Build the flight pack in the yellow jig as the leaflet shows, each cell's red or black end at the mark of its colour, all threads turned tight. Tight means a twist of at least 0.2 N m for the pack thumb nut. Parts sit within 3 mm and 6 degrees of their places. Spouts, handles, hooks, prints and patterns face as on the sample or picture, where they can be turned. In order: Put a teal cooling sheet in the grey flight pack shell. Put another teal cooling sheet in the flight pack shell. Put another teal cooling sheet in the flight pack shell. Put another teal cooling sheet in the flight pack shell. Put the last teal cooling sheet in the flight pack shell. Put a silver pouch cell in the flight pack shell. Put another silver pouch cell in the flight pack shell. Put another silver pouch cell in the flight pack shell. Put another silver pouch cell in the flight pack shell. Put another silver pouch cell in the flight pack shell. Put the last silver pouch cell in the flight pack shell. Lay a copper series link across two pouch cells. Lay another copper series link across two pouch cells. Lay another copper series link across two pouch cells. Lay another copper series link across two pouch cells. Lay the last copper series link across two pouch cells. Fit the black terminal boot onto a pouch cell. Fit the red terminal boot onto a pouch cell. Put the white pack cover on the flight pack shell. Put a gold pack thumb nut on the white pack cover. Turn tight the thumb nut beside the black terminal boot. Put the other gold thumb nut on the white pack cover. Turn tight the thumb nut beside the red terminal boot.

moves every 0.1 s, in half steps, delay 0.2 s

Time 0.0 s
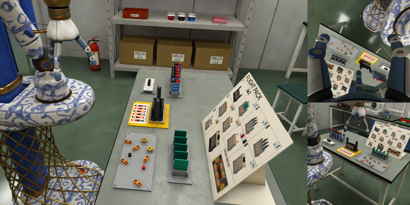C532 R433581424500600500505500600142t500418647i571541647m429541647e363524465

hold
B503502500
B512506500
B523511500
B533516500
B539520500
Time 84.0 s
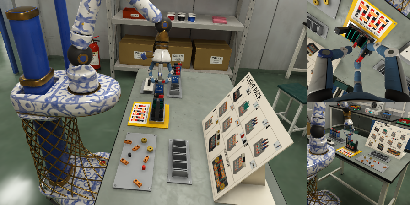C532 R511627494499596473505527596044t500474644i530513646m472512646e444522514

hold
hold
R500522500494500501500
R500544500489500502500
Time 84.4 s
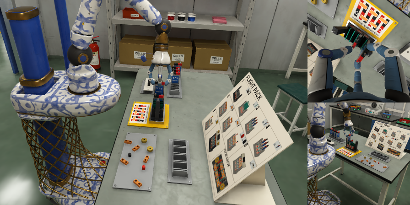C532 R511629494499596474505526596044t500474644i530513646m472512646e445523514

R501554503486500500500
R499550502486500500500
R497536501
R500520500m510498497
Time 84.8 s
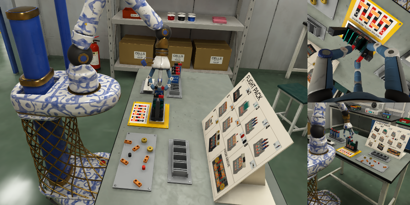C532 R511636494498595467505533594044t500474644i530513646m472512646e450525518

Rt500495501i494500498m505501498
Rt500488502i502505500m496506500
Rt500483503i508509501m490509501
Rt500486502i509509501m490510501
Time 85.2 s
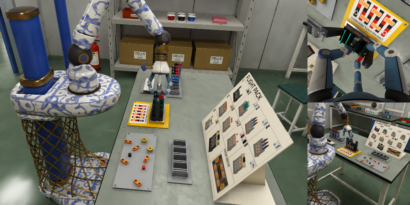C532 R511641494498593464505536593044t500473644i530513646m471512646e453527521

Ri508506501
Rm497503500
Ri501500500
hold
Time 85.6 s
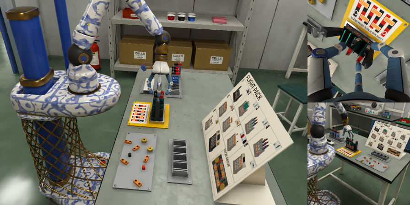C532 R511641494498593464505536593071t500457647i537522647m462522647e453527521

hold
hold
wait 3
R500480500
R502460504500506500500t500503500i498499500m502499500
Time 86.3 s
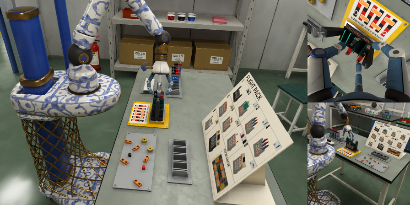C532 R511641494498593464505536593073t500456647i539522647m461522646e453527521

R511448531500528500500t500504499i495497499m505497499
R522452562500556500500t500514497i483490496m517490496
R531464587503580499500t500501500i499499500m501499500
R535476600503594499500i502501501m498501501
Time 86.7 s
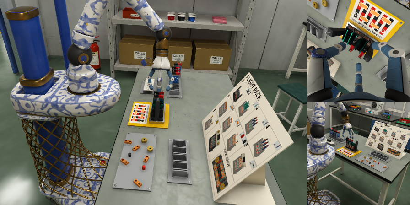C532 R511635496496593464513536592070t500458647i537522647m463522646e451526520

R536486605503598499500e555548551
R535492607504600498500e550548547
R535494607504600498500
R535496604502602497500
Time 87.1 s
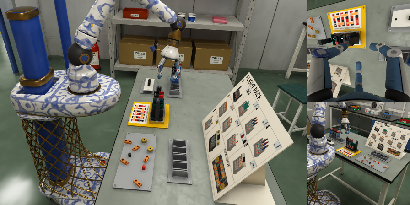C532 R517629513479594472559535573062t500460646i534519646m466519646e460533529

R536498605502602497500
R534500606502602497500
R533502607503602495500
R533502607501602496500e500520533
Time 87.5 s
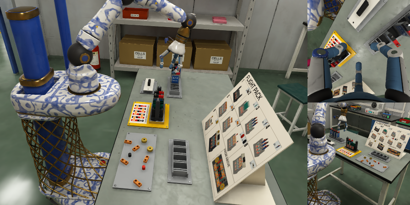C532 R524627538469595495595532507065t500459647i535520647m465520647e468542536

R534504606501602496500e492518538
R533506607501602496500
R533508607499602497500
R531512606499600497500
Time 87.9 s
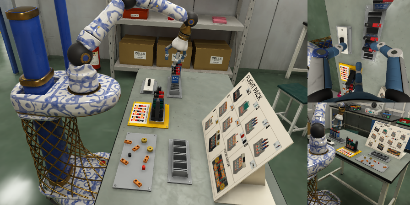C532 R531627561476596516576528442065t500459647i535520647m465520647e469546543

R530518601498596496500
R526522591498586496500
R518524567499562497500
R511526541501540498500e489524531
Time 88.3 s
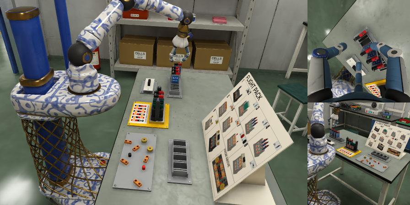C532 R538630583493597525521526406066t500459647i535520647m465520647e465551552

R505518518501520498500
R503506507
hold
hold
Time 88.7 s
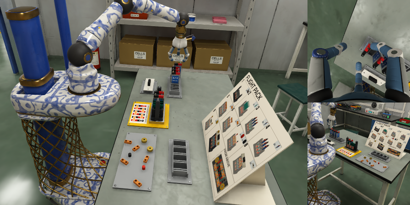C532 R541634593502597525490525404066t500459647i535520647m465520647e463555558

R501506498500492500500
R504514498500488500500
R504528498500490500500
R501536498
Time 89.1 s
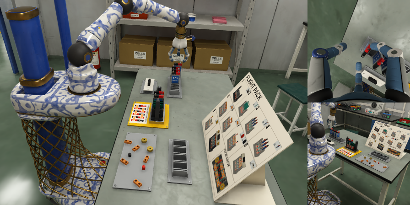C532 R541635593502597525493525404066t500459647i535520647m465520647e463556558

R500532500
R500518500
hold
hold
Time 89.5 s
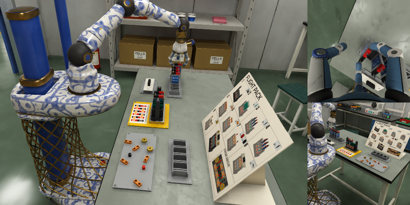C532 R542642593501597525495525403066t500459647i535520647m465520647e465558559

R500500500
Rt500506500i495497500m504498500
Rt500510500
Rt500505500m504498500
Rt500505500i495497500m504498500
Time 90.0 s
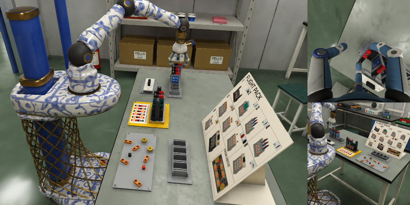C532 R542642593501597525495525403062t500462647i534519647m466520647e466559559

Ri496498500m504498500
Rt500503500i499500500m504498500
Rt500502499i497499499m503498499
Rt500504499i492496498m507496498
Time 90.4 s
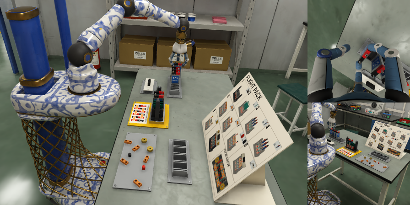C532 R542642593501597525495525403051t500468647i530517647m469518647e466559559

R499496497t500507497i487493495m511494496
R501492496i488494496
R501480496
R499466497
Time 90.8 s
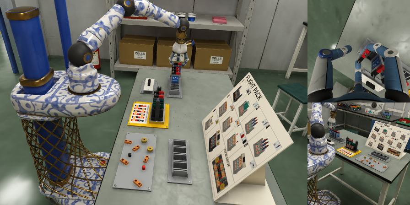C532 R542642593501597525495525403045t500473645i529514646m470514646e465558559

R498456499t500501500
R500452500
R500462500
R500482500t500493503i498503501m504502501
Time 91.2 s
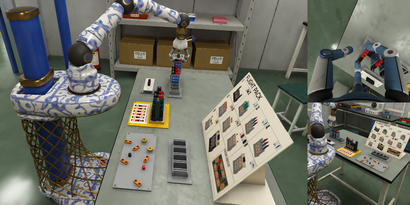C532 R542635592501597525495525403042t500476644i528513646m470513646e465556558

Ri498504501m504503501
R500498500i497504501m505503501
Ri496503500m506501500
Rm506500499
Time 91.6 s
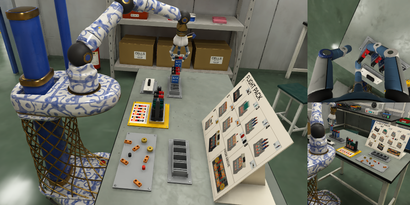C532 R542631593501597525495525403049t500470646i530516647m470516647e464555557

Ri495500499m507499499
Ri494499499
R500494500i493498498m508498498
R500482500
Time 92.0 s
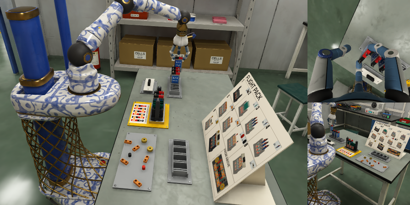C532 R542631592501597525495525403050t500469647i530518648m471518648e464554557

R498464496i492498498m508497498
R496446488i492497498m509497498
R493434474i491497497m509497497
R488426456e480462480
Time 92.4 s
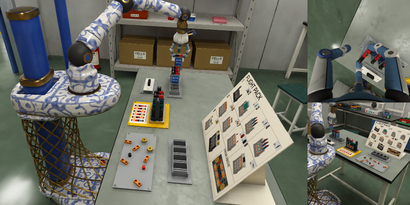C532 R541626592501597525495525403050t500469647i530517648m471517648e464553556

R481428437i490497497m509497497
R475436421i489498497m510498497
R473450406i489498497
R471462398m511498497
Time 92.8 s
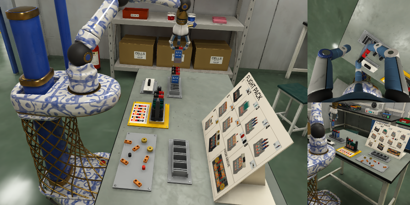C532 R538611582502597526495526403048t500469647i530516647m471515647e459545551

R470472392i488498497
R469478391
R466484387i487498497m512498497e470466454
R466488387m512498496
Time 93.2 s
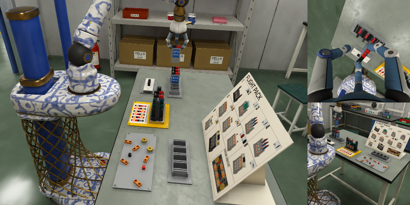C532 R532604561502597526495526404048t500469647i529516647m471515647e452534541

R468492388i486498496
R468494388m513499496
R467498385i485498496
R466502387
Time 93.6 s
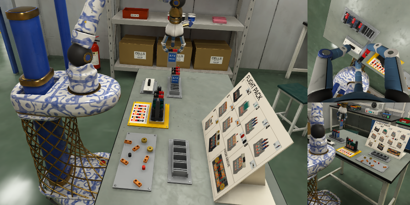C532 R526602537501596526495526404048t500469647i529516647m471515647e446527530

R468506388m514499496
R468510388i484497496e497492472
R469514391
R470520392m515498496
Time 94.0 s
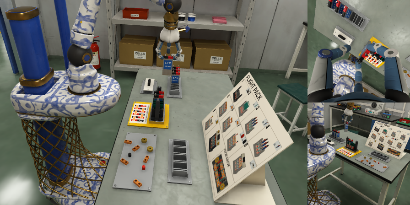C532 R519603514501596526495526404048t500469647i529516647m471516647e443523520

R471532398i483498495
R473544410m516498496
R479552429
R485552450499500502500i483497495m517498496
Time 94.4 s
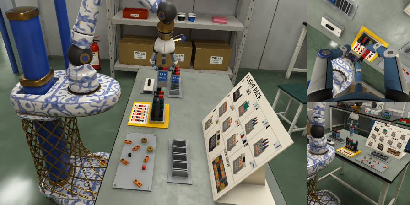C532 R513609492501596527495527404048t500469647i529516647m471516647e445523515

R492546468m517498495
R495536485i482497495m518498495
R497522493m518497495
Ri482497494
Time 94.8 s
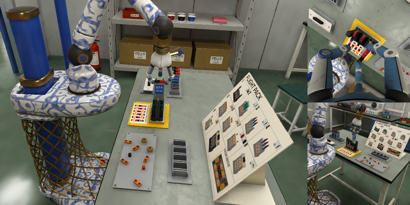C532 R510619483500596527495527404048t500469647i528516647m471516647e452525514

Ri481497494m519497494
hold
Rm520497494
R500500500
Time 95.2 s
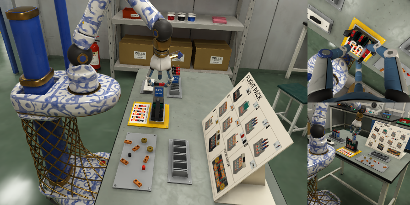C532 R510621482500596526495526404048t500469647i528516647m471516647e454526514

R500502500m520496494
R500508500i480497493m521496493
R500514500
R500518500499502502500
